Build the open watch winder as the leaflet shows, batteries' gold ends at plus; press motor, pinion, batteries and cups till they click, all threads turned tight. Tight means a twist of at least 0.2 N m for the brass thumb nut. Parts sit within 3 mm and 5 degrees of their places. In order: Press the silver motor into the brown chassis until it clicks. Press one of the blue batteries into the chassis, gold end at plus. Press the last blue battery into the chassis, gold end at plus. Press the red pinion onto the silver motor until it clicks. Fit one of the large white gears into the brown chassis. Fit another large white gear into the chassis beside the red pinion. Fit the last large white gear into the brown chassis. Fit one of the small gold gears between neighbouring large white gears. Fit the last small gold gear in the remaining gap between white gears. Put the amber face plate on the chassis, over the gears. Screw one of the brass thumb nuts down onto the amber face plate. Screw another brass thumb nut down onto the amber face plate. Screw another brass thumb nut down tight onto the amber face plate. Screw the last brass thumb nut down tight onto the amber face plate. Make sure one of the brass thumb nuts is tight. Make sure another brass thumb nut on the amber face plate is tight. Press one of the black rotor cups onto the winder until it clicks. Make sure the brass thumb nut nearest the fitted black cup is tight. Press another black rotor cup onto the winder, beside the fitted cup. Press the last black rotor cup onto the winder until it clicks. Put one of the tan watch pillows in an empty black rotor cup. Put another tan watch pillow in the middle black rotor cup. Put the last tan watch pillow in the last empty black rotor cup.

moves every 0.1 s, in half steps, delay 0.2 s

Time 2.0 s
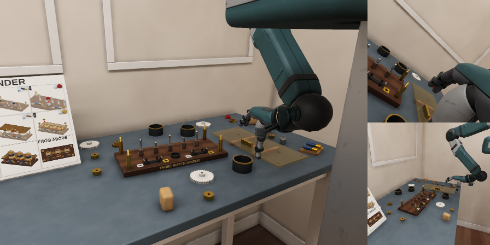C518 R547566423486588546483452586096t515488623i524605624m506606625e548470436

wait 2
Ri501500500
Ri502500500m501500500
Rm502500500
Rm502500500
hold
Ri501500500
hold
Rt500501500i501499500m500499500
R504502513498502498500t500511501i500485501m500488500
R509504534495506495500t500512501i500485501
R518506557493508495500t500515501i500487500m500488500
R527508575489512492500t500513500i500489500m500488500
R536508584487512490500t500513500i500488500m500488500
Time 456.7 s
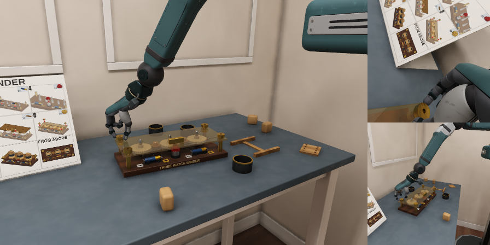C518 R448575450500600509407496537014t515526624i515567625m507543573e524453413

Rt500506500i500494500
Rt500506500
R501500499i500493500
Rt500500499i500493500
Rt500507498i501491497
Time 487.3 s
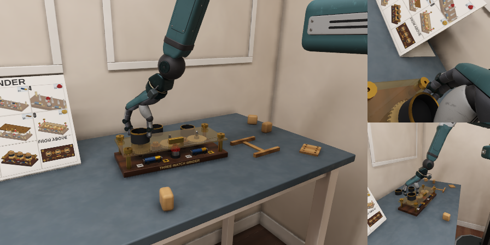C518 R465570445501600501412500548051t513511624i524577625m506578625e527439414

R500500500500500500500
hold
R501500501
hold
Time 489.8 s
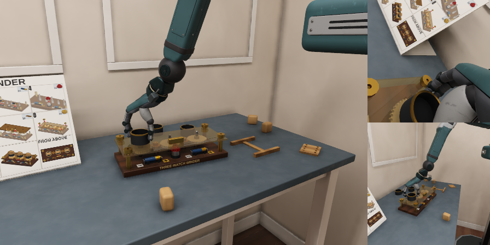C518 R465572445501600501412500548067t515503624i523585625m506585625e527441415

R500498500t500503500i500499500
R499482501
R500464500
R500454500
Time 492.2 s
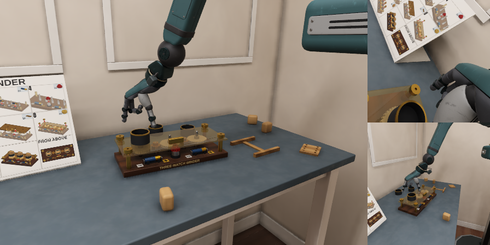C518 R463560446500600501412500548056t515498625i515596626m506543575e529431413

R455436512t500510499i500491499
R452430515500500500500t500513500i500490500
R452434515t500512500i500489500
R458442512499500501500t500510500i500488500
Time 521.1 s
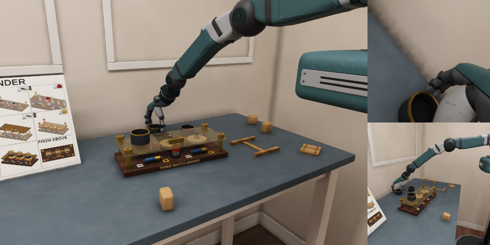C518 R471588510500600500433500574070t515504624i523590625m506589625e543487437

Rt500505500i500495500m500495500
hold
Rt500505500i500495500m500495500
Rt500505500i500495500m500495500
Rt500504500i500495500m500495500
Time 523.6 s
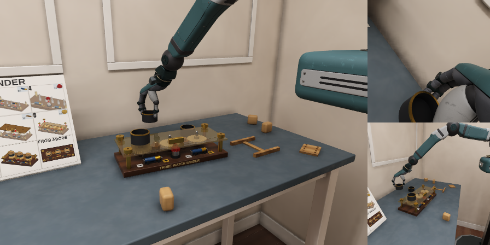C518 R468568490500600501426499568051t515514624i524579625m506580625e539455429

R550488407499494499500
R553488410499494499500
R555490414
R555490419500496500500
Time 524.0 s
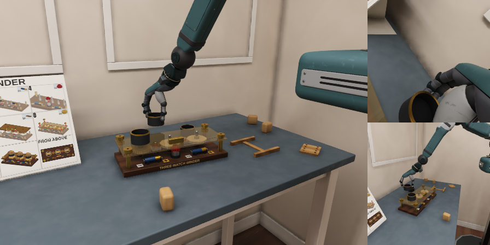C518 R478565470500600500423499564051t515514624i524579625m506580625e541440422

R546498434500496500500
R529512455
R514518477499498499500
R505512491
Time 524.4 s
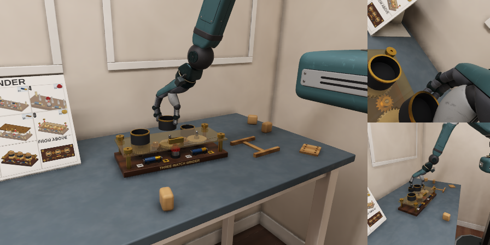C518 R488564456499600501422499562051t515514624i524579625m506580625e543433418

R503504497499500499500
hold
hold
R499502501
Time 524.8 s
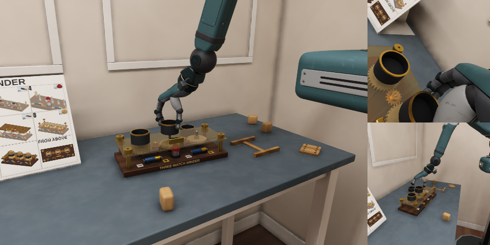C518 R488566455500600500421500562051t515514624i524579625m506580625e543433418

R500504500
R500508500
R500510500
R500510500
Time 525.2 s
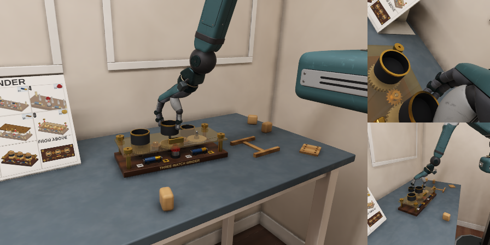C518 R488567455500600500421500562051t515514624i524579625m506580625e542434418

R500508500
R500508500
R500510500
R500510500
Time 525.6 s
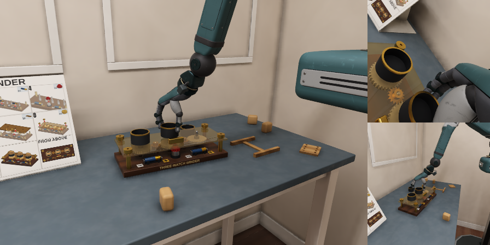C518 R488569455500600500421500562051t515514624i524579625m506580625e541436419

R500510500
hold
R500500500
R500500500
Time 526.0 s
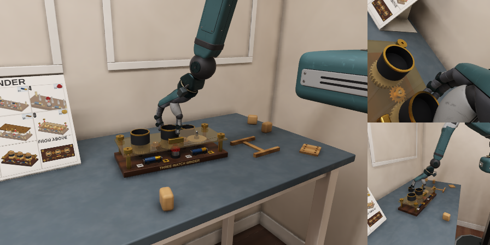C518 R488570455500600500421500562051t515513624i524579625m506580625e541437419

hold
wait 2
Rt505540488i497479496
Rt505545485i497476495m500477493
R500506500t506549482i497474494m499475492
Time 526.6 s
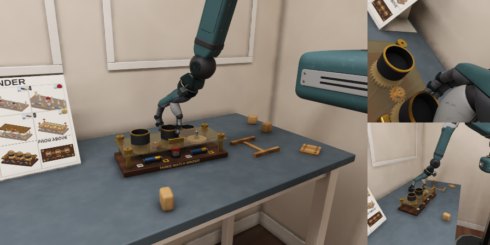C518 R488570455500600500421500562051t515513624i524579625m506580625e541437419

R499512499t505549481m499474492
R500516497t505550481
R500520500
R500524500499500499500
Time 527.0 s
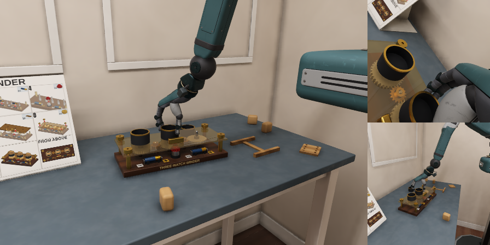C518 R488571455499600500421499562051t516514624i523579625m506580625e541437419

R500524500
hold
R500526500
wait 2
R501514499t503537490i499482497m500482495
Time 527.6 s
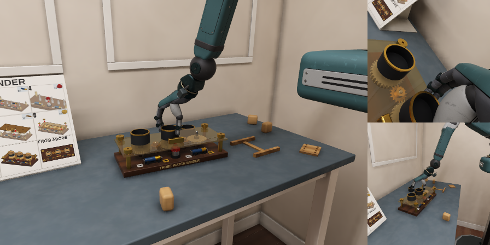C518 R488571455499600500421499562051t515513624i523579625m506579625e540438420

R501504499t501511499i500495500m500495499
R501504499t500499500i500501500m500501500
Rt500497500i500503500m500503500
Rt500495500i500505500m500505500
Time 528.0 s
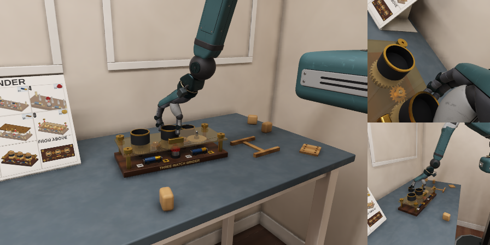C518 R488571455500600500421500562053t515511624i523580625m506580625e541437419

Rt500488499i500513500m500513500
Rt500492500m501512500
R500500500t500496500i500504500m501504500
R500496500t500499500m501498500
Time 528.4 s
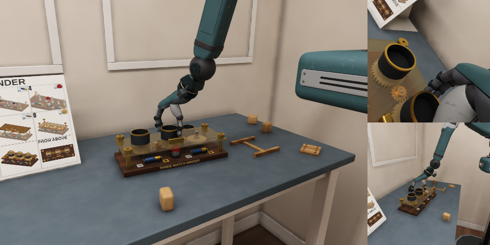C518 R488571455500600500421500562072t515504624i523591625m506592625e541438419

R500478500m500496500
R502458507
R505452530500506500500t500501500
R510460556500510500500
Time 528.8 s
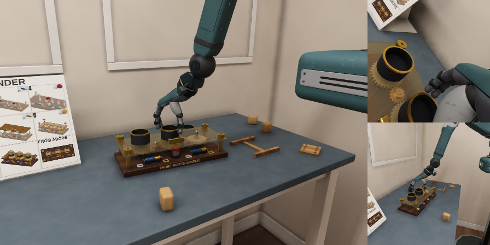C518 R488567456500600500421500562071t515503624i523590625m506590625e542434418

R513484579500514500500
R519506593500516500500
R524518597500516500500
R529520597500516500500
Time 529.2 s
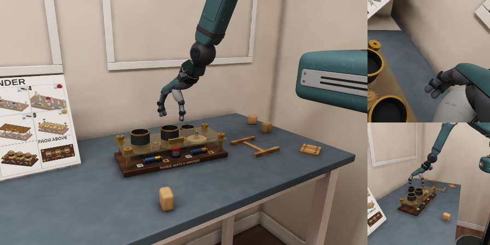C518 R491563471500600499428500569070t515504624i523590625m506590625e547434423

R533518595500516500500
R536516595501516501500
R540516594503516500500
R543518591501514499500
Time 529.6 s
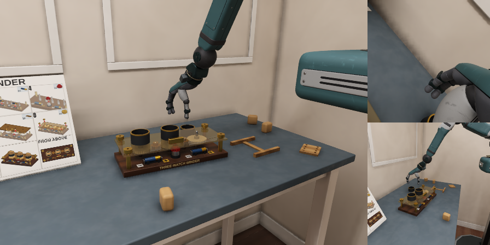C518 R497567491500600499437501577070t515504624i523590625m506590625e551442433

R542522581500514500500
R538530567501512501500
R525536540
R512538517500502500500
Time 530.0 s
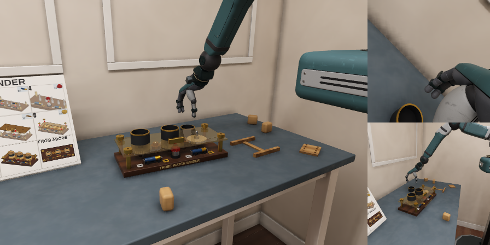C518 R505572508500600499445501583070t515504624i523590625m506590625e555450441

R504524504
R501508501
hold
hold
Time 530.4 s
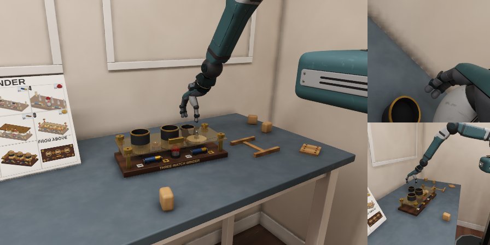C518 R507577510500600499446501584070t515504624i523590625m506590625e555455443

R493514496501498501500
R486530489501496501500
R487538490
R491540495501498501500
R497534497
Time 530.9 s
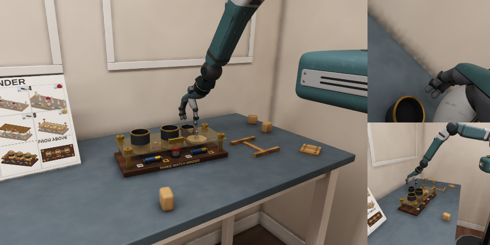C518 R505581509500600500445500583070t515504624i523590625m506590625e554459443

R500528497
R500514500500500500500
hold
hold
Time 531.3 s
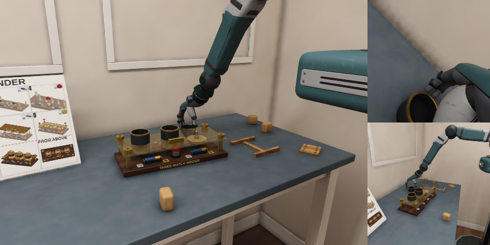C518 R504588509500600501444499583070t515504624i523590625m506590625e553464443

hold
Rt500506500i500495500m500495500
hold
Rt500506500i500495500m500495500
Rt500505500i500495500m500495500
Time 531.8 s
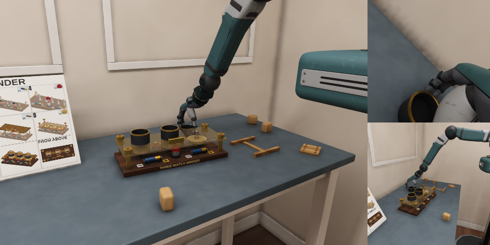C518 R504588509500600501444499583066t515507624i523587625m506587625e553464443

Rt500505500i500495500m500495500
Ri501495500m500495500
Rt500501500i501500500m500499500
Rt501515499i500494500m500494499
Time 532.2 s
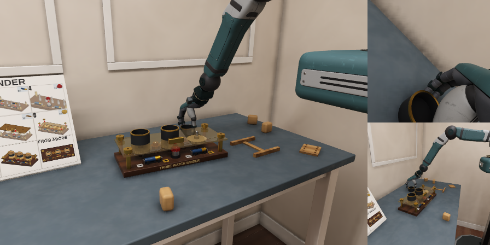C518 R504588509500600501444499583056t515511624i523582625m506582625e553464443

Rt502531494i499487498m500487497
Rt503540489i498481497m500481495
Ri498481497
Rt503539489i498479496m499478494
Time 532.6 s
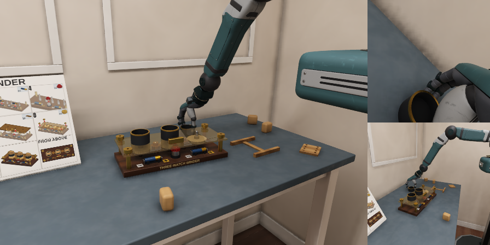C518 R504588509500600501444499583052t515514624i524581625m506582625e553464443

Ri498478496
hold
hold
R500476500
R499450499
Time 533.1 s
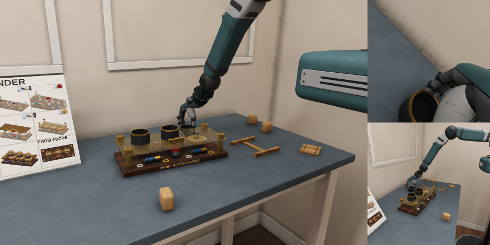C518 R504588509500600501444499583051t515514624i524580625m506581625e553464443

R491426492500498500500
R483420481500496500500
R469432457500490500500
R462452430500486500500
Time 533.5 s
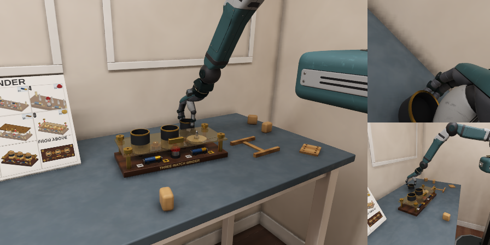C518 R503576507499600501443499582051t515514625i524580625m506581625e553452440

R487470413500488500500
R517480403500492500500
R537486403500494500500
R542488404499494499500
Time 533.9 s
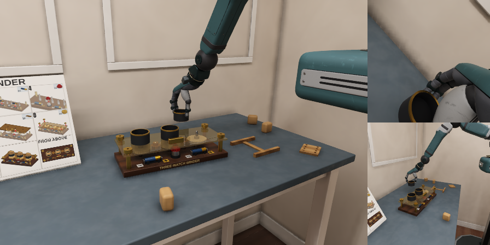C518 R499567492499600502437498578051t515514625i524580625m506581625e552440432

R542488410499496499500
R539492418500496500500
R530504440
R519516463499498499500
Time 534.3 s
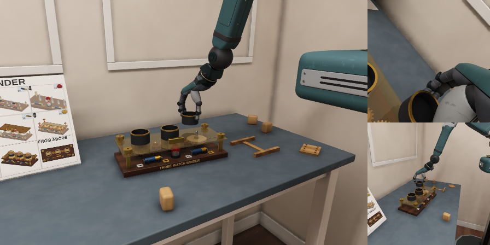C518 R508564473499600502434498575051t515514625i524580625m506581625e553430426

R507514484
R501506496
hold
hold
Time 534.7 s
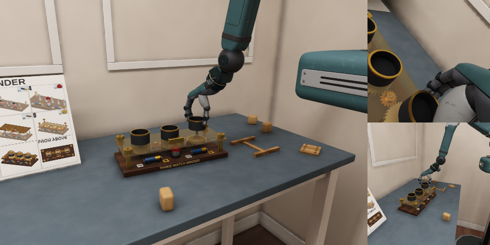C518 R512566466499600501433498574051t515514625i524580625m506581625e553430426

Rt504540488i497479496m500480494
R499504499499500499500
R499508499
R499508499499500499500
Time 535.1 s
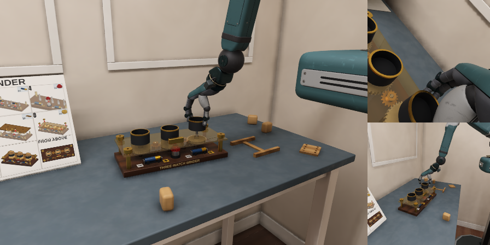C518 R512566466499600501433499574051t515514625i524580625m506581625e552430426

R499508499
R500508500
R500508500
R500510500
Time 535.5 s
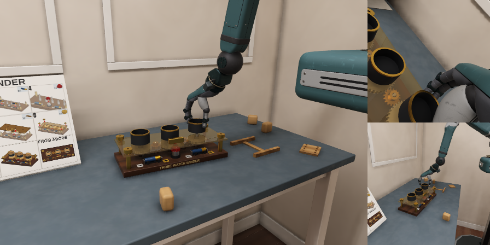C518 R511568465500600500433500574051t516514625i524580625m506581625e552432427

R500510500
R501510499
R501508499
R500500500
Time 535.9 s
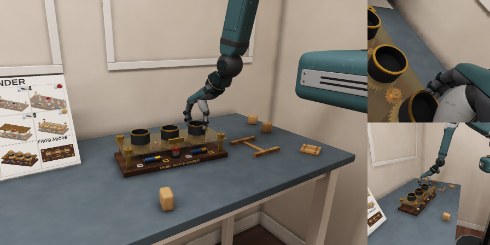C518 R511570465500600500433500574051t516514625i524580625m506581625e551434427

hold
R500500500
hold
hold
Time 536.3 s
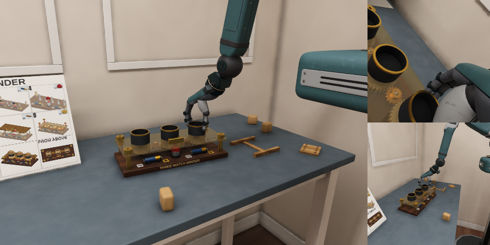C518 R511570465500600500433500574051t516514625i524580625m506581625e551433427

hold
R500502500t504545484i498476495m500477493
R500506500t504548481i498474494m500475492
R500512500t504549481
R500516500
R499520499i497474494
R499522499
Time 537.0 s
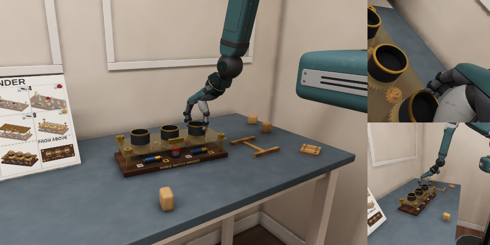C518 R511571465500600500433500574051t516514624i524580625m507581625e551434428

R501522499
R500522497
hold
hold
R500512497t503537490i498482497m499482496
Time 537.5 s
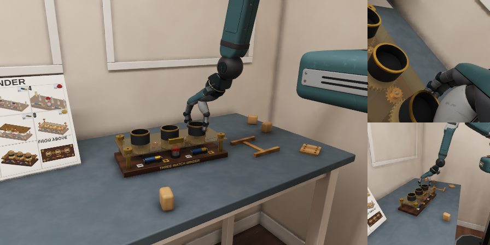C518 R511571465500600501433499574051t515514624i524580625m507580625e551435428

R500504497t501511499i499495500m500495500
R500504497t500499500i500501500m500501500
R501504499t500497500i500503500m500503500
Rt500494500i500505500m500505500
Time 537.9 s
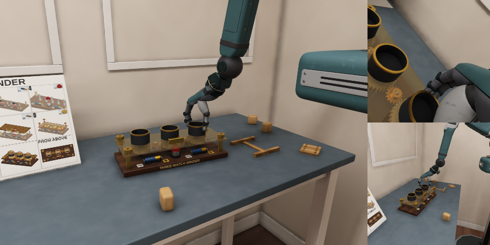C518 R511571465500600500433500574054t515512624i524581625m507581625e551434427

Rt500487499i500512500m500512500
Rt500491500i500511500m500512500
Rt500496500i500504500m500504500
R500496500t500502500i500498500m500497500
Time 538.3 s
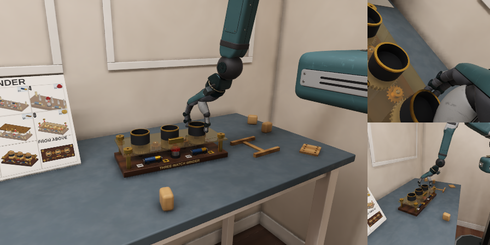C518 R511571465500600500433500574075t515502624i524592625m507592625e551434428

R499482501i500496500
R500464500
R501454499
R500454500
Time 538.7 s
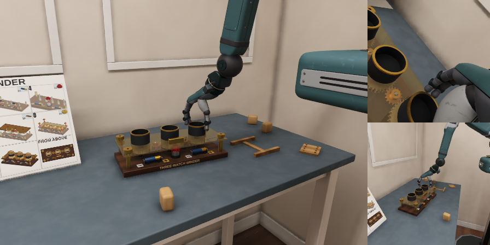C518 R511568465500600500433500574070t515504624i524590625m507590625e552431426

R500472500
hold
hold
hold
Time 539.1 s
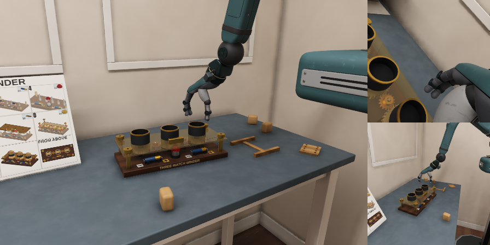C518 R511561465500600500433500574070t515504624i524589625m507590625e555426423

hold
Rt500498501i498503501m499494499
Rt500493501i496508501m498474490
Rt500488500i493513499m499461472
Rt500487499i493512498m500463458
Rt500490498m503479464
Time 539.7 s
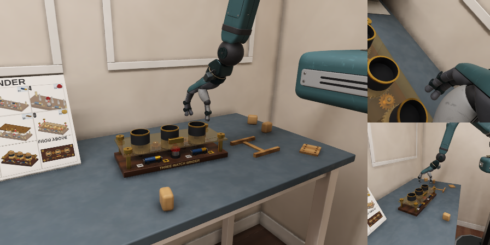C518 R511561465500600500433500574069t515500625i521595626m505573620e554426423

Ri498504499m502495479
Rm500497493
Rm500499494
R499496499t500510501i499495501
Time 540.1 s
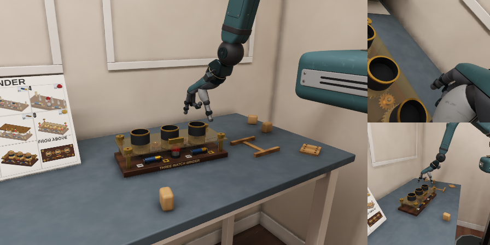C518 R511561465500600500433500574072t515488623i516606624m506545579e554426423

R494482492501496499500t500517501i499487501m500500497
R485470481501490499500t501516501i500487501
R471482455503482497500t500514500
R459504433507472496500t500514500i500492499
